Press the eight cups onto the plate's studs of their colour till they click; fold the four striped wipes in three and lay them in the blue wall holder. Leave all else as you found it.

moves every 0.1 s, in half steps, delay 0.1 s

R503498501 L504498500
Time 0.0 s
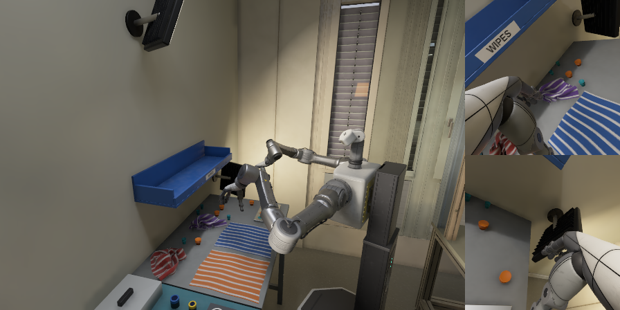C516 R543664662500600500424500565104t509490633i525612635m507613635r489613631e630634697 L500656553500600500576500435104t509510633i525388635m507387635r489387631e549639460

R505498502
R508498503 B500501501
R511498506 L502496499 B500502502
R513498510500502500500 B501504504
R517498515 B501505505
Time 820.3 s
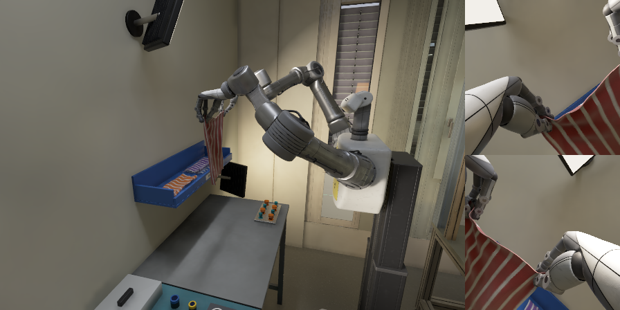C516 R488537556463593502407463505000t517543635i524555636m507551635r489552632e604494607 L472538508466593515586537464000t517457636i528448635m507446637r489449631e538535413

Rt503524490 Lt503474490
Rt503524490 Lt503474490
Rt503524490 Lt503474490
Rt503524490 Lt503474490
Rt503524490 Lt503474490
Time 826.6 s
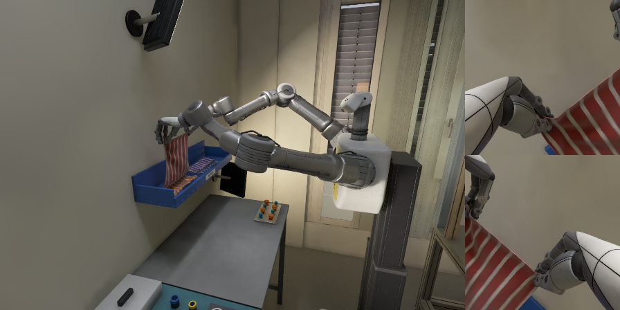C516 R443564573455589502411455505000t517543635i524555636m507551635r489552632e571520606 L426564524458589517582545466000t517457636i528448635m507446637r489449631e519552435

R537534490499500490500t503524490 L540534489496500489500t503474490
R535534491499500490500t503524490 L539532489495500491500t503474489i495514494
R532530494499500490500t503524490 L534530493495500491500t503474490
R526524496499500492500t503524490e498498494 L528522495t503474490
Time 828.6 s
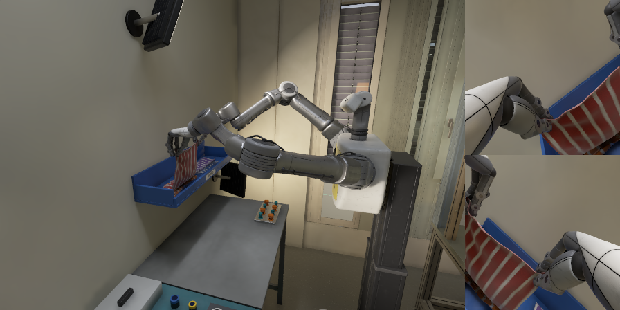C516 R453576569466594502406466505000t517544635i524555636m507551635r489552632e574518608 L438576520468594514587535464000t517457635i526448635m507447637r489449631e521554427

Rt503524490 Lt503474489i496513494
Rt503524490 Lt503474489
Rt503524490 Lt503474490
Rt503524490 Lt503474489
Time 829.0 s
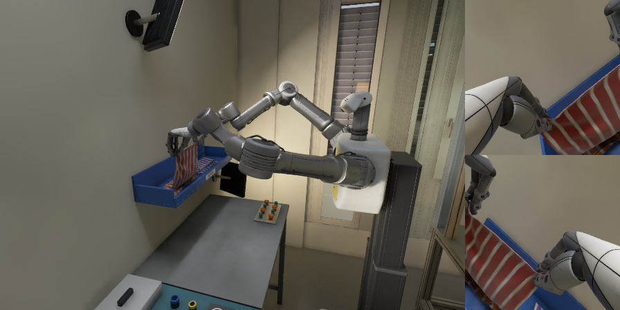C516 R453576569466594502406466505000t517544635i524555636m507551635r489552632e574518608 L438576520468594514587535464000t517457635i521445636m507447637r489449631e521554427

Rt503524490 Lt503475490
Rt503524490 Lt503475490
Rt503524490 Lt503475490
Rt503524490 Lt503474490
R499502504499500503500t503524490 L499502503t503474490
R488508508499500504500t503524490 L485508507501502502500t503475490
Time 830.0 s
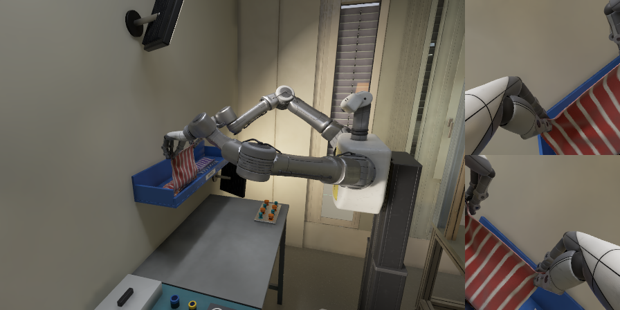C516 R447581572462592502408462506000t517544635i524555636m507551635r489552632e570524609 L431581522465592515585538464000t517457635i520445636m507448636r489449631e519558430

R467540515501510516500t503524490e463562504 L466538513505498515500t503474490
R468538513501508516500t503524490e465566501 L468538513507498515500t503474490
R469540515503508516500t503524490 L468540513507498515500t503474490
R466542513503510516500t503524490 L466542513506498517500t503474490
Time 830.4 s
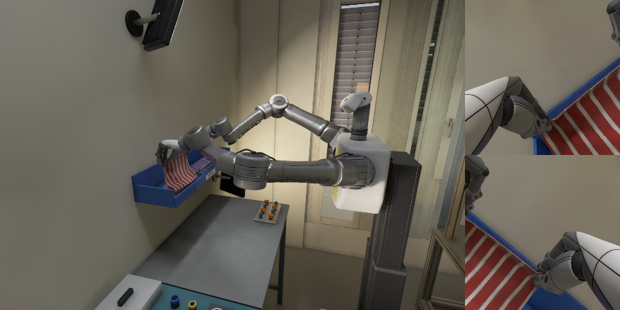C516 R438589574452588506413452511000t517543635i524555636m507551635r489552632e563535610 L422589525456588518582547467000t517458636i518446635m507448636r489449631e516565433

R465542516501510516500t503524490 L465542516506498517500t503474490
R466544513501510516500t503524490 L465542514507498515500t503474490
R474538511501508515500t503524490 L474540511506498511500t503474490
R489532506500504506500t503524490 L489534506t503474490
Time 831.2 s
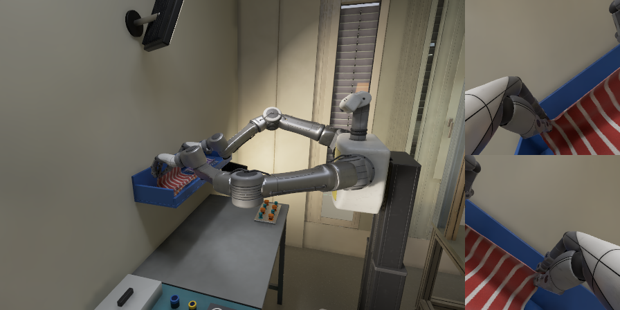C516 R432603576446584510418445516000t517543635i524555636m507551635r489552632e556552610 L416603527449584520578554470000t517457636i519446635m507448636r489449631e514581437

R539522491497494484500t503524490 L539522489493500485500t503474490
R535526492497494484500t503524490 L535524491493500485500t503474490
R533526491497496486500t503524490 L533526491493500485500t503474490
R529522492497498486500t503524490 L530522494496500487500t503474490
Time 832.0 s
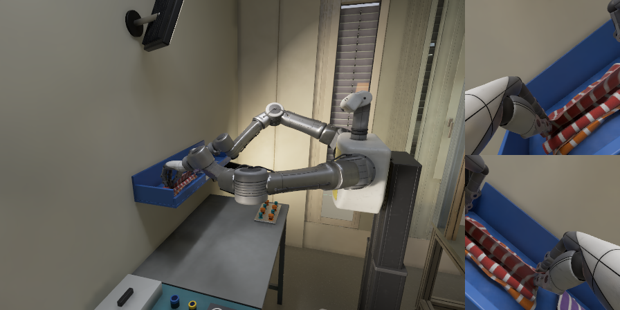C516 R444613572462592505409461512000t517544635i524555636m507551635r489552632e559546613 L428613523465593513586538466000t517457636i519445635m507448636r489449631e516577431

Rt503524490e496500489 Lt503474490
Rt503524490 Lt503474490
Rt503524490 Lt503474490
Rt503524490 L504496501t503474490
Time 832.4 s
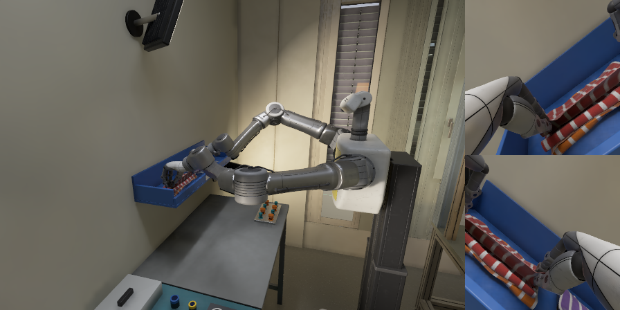C516 R444613572463593505408462513000t517544635i524555636m507551635r489552632e559546612 L428613523465593513586537466000t517457636i519445635m507448636r489449631e516577431

Rt503524490 Lt503474490
R501492504499500503500t503524490 L503492501t503474490
R497482503499500504500t503524490 L497482503501500504500t503474490
R491470505501502508500t503524490 L489470506503500508500t503474490
R485458507501502510500t503524490 L484458508506500511500t503474490e496492512
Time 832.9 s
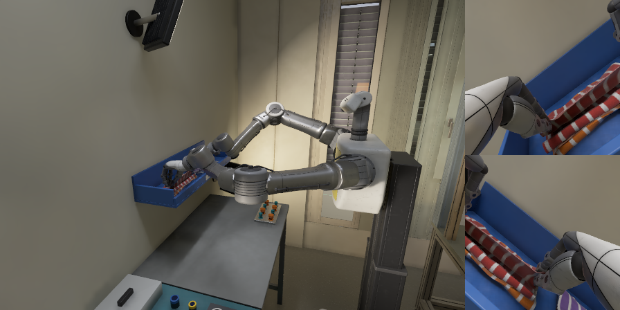C516 R444612573462592505409461513000t517544635i524555636m507551635r489552632e559545612 L428612523464592514586538466000t517457636i519445635m507448636r489449631e516576431

R478456511503504514500t503524490 L476456510506498513500t503474490
R469462515504504518500t503524490 L468462513506498517500t503474490
R463478516504506518500t503524490 L461476515506500517500t503474490
R458486518502506518500t503524490e481542481 L457486516508500516500t503474490
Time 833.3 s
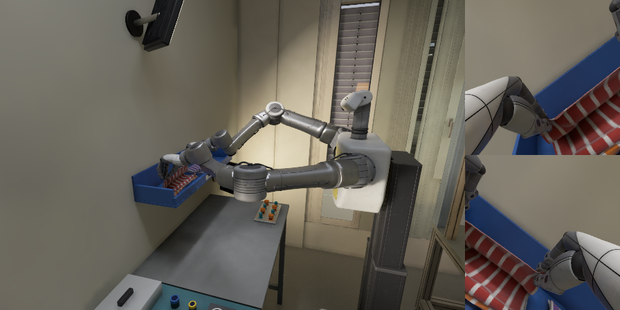C516 R438604574453588508413453514000t517544635i524555636m507551635r489552632e558546611 L422604525456588517583547469000t517457636i519445635m507448636r489449631e515575434

R459496516502504518500t503524490 L458496514508500516500t503474490
R465504514503504516500t503524490 L465506514505500515500t503474490
R470508512503504514500t503524490 L470508512504500513500t503474490
R476512510502504512500t503524490 L476512510504500511500t503474490
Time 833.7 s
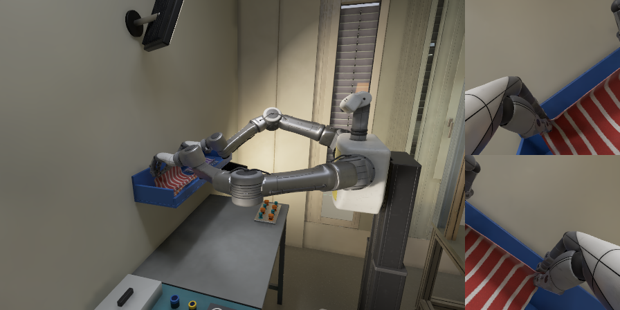C516 R429602577444582511420443516000t517543635i524555636m507551635r489552632e555553609 L412602528447582520577557471000t517457636i519446635m507448636r489449631e514582439

R480510511501502510500t503524490 L480510509503500509500t503474490
R487506506501502508500t503524490 L485506507503500508500t503474490
R494504506t503524490 L493504504t503474489
Rt503524490 Lt503474489
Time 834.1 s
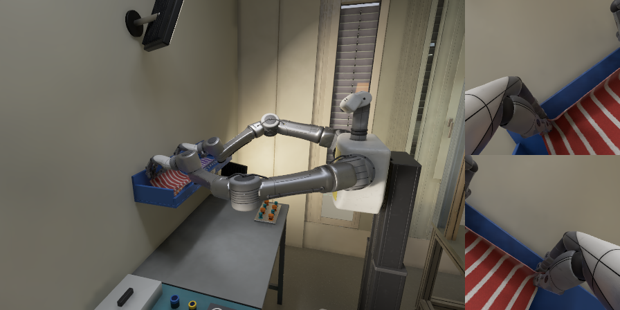C516 R423605579439578513424438517000t517543635i524555636m507551635r489552632e553561606 L407605530443579522573562472000t517457636i519446635m507448636r489449631e513588443

Rt503524490 Lt503474489
Rt503524490 Lt503474490
Rt503524490 Lt503474490
R507500502t503524490 L506500500t503474490
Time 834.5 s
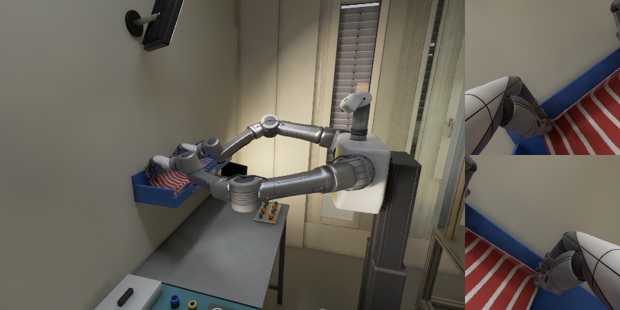C516 R423605579439578513424437518000t517543635i524555636m507551635r489552632e552562606 L407605530442578523573562472000t517458636i519446635m507449636r489449631e513588443

R516504499502498499500t503524490 L515502499t503474489e500500500
R526508496501498496500t503524490e504492505 L525504494497498499500t503474489e501496491
R537508492499496492500t503524490e508482510 L537506490496498495500t503474490e503490484
R543506490498494488500t503524490e511476513 L543508490496500489500t503474490
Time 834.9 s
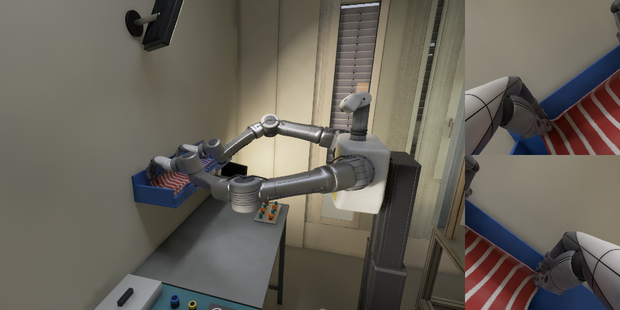C516 R425606579439578513423438517000t517543635i524555636m507551635r489552632e553560608 L409606529442578522573562472000t517458635i519446635m507449636r489449631e513588441

R545508489497492484500t503524490 L542506488495500485500t503474490
R544508492496492480500t503524490 L542506488492500482500t503474490
R541512491495494478500t503524490 L541512491491500480500t503474490
R537514492497496480500t503524490 L537518492492500482500t503474490
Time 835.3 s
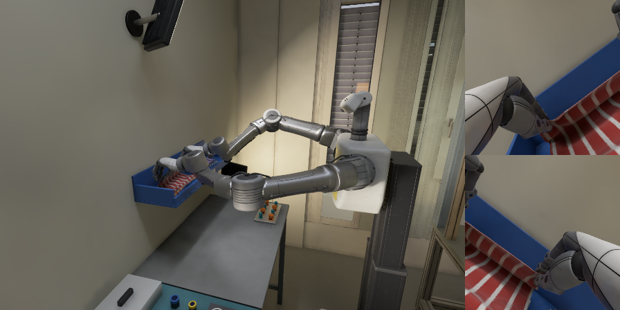C516 R433609576447584509417446514000t517543635i524555636m507551635r489552632e556554612 L417608526449584519579554470000t517458636i519446635m507448636r489449631e515583436

R533516491498498482500t503524490 L531516492492500484500t503474490
R527512493497498486500t503524490 L527514491493500485500t503474490
R522510495498498488500t503524490e500486487 L521508493496500489500t503474490
R516506499t503524490 L516504499497500492500t503474490
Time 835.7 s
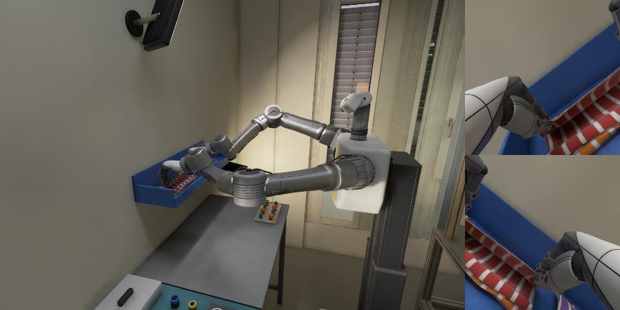C516 R440612574458590506410457513000t517544635i524555636m507551635r489552632e558549612 L424612524460590515584543468000t517457635i519446635m507448636r489449631e515579433

Rt503524490 Lt503474490
Rt503524490 Lt503474490
Rt503524490 Lt503474490
Rt503524490 Lt503474490
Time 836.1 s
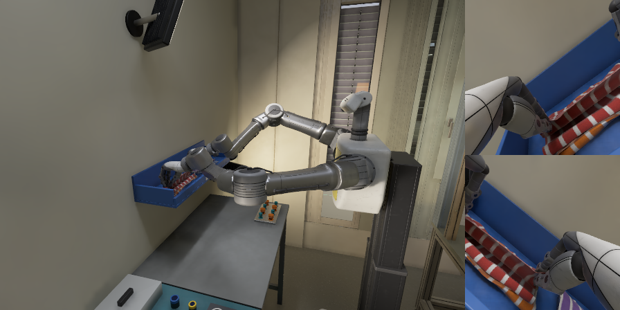C516 R442613573460592506409460512000t517544635i524555636m507551635r489552632e558547611 L426613524463592514586540467000t517457636i519445635m507448636r489449631e515578433

Rt503524490 Lt503474490
Rt503524490 Lt503474490
R507496502t502521491i498486494m499495497r500501500 L506496500t503477490i503514494m499505496r500498501
R511496501t500508496i500498498m500505499r500509501 L510494499t501490495i505505498m500495498r500490501
R514494497t498491499i501513500m500514500r500515501 L514494497t498508498i504489500m500484499r500485501
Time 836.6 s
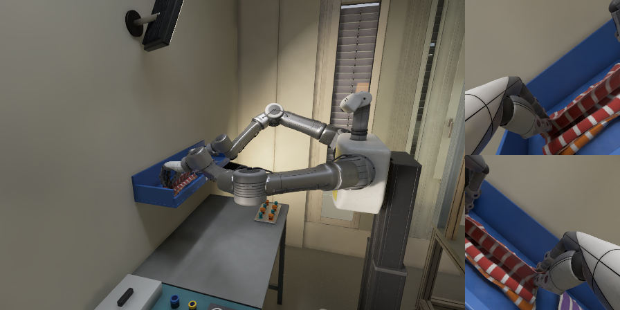C516 R442613573461592506409460512000t517544635i525555636m506552635r489553632e558547611 L426613524463592514586540467000t517457635i522445636m506447636r489448631e516578433

R516494497t497484500i500518501m500517501r500517500 L514494497501500502500t497516500i501482501m501479501r500483500
R516494497t497481500i499518499m500519500 L513494496t497518500i500479500m500483500r500490499
R516494497t498490500i499509499m500511500r500508499 L515494495t498510500i500489499m500493500r500491499
R512494498i500502499m500505500 L514496497i500498499r500495500
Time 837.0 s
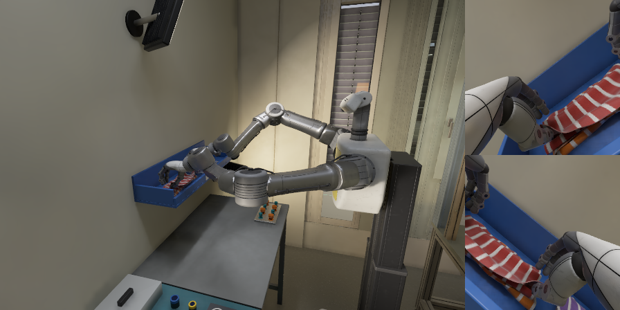C516 R444612572460592506409460512029t515528634i525574636m506572635r488571632e559546612 L428612523462591514585541468030t515472634i524426636m507426635r489430631e516578431

Rt500501500
Rm500499500r500501500 Lt500499500
hold
hold
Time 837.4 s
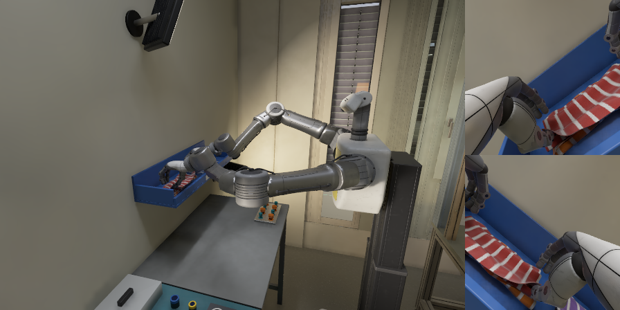C516 R445612572461592506409460512030t515528634i525574635m506574635r488574631e560545613 L429612522462591514586540468030t515473634i524426635m506426635r489426631e517578430

R504498501
hold
R504494501 L504492501
R504488501 L504486501
R507480502 L505480503e498482507
R507474502499502498500 L507472502499502498500e498480507
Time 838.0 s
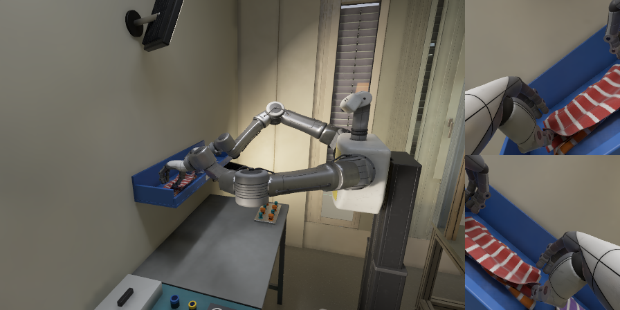C516 R445611572461592506409460512030t515528634i525574635m506574635r488574631e560545613 L429611522462592514586540468030t515472634i524426635m506426635r489426631e517577430

R507470502 L507466502e498480507
R506466500499500498500 L506466500499500496500
R506470500499500498500 L504470501
R504478501 L504476501497500499500
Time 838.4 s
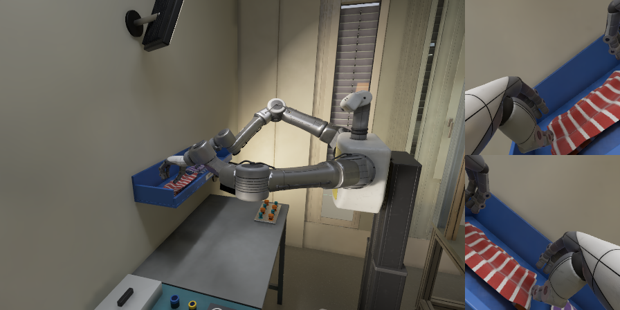C516 R446606572462592506409461513030t515528634i525574635m506574635r488574631e561540612 L430606522464592514586539467030t515472634i524426635m506426635r489426631e517572430

R504486501 L505486503
hold
hold
hold
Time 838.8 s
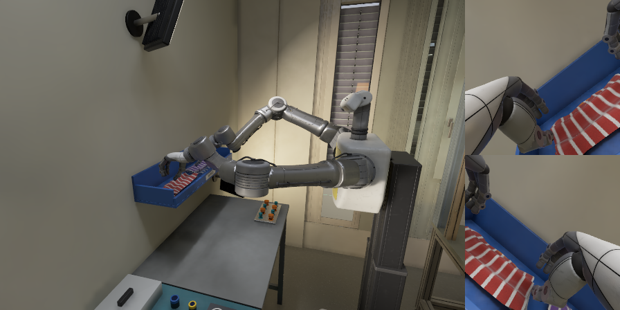C516 R446603572462592505409462513030t515528634i525574635m506574635r488574631e562538611 L430603522464593513586538466030t515472634i524426635m506426635r489426631e517570430

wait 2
R513488502t499496500i500504500m500504500r500504500e504492494 L510488499t499504500i500496500m500496500r500496500
R524474503499500498500t499493500i500507500m500508500r500508500 L520476496t499507500i500493500m500493500r500493500
R537460504t498490500i500510500m500510500r500510500 L529464492t498510500i500490500m500490500r500490500
R548452505t498489500i500510500m500511500r500511500 L537456492502500499500t498511500i500490500m500490500r500489500
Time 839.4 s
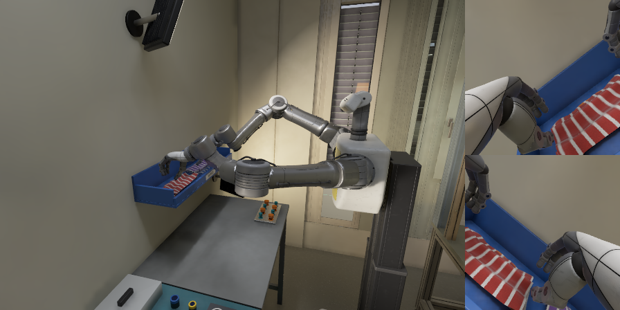C516 R448601572463593505408462513037t514524634i525578635m506578635r488578631e564535611 L431601522465593513586538466037t514476634i525422635m507422635r489422631e518569429

R556456509t498489500i500511500m500511500r500511500 L543458490t498511500i500489500m500489500r500489500
R559466514499498498500t498489500i500511500m500511500r500511500 L547466489499500498500t498511500i500489500m500489500r500489500e511474484
R561480518t498489500i500511500m500510500r500511500 L548476486t498511500i500489500m500489500r500490500
R564490521t498489500i500510500m500510500r500510500e535476528 L551482487t498511500i500490500m500490500r500490500
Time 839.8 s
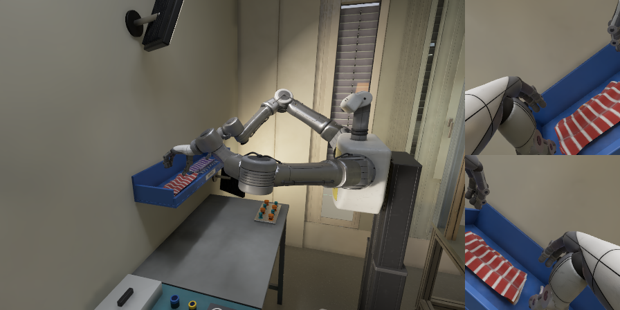C516 R458592573463593505408462513065t512511634i525592635m506592635r488592631e571528617 L439593519465593514586538467065t512489634i525408635m507408635r489408632e520565424

R566494520501500497500t498489500i500510500m500510500r500510500e537480528 L553490487499500498500t498510500i500490500m500490500r500490500
R566496522t498489500i500510500m500511500r500510500e536486532 L554492486499502496500t498510500i500490500m500489500r500489500
R566500522t498490499i500510500m500511500r500510500e537490534 L556496485t498510499i500490500m500489500r500490500
R565500525499500496500r500507500 L556496485i500493500r500493500
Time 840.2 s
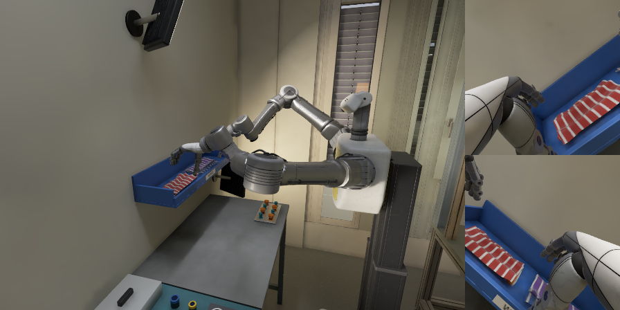C516 R471591577463593505408463513094t510496634i525606635m507605635r488606632e580523625 L450591516466593514587537466093t510504634i525394636m507395636r488394632e524562418

R565500525 L556498485
R565498525 L556498486499502498500
R567500524 L554500486
R566500522 L554500486
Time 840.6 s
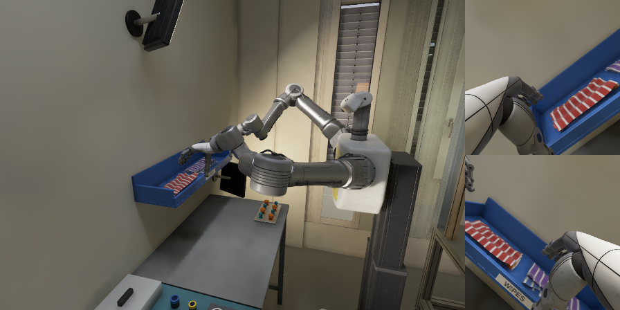C516 R484591582464593505408464513104t509490633i525612635m507613635r488613632e589521633 L461591513466593514586537466104t509510633i525388635m507388636r488387632e528561412

R566500522e543492528 L556498485499502496500e517488482
R566500522501500496500 L556498484e520484479
R567500524 L556496485
R564498523 L554498486
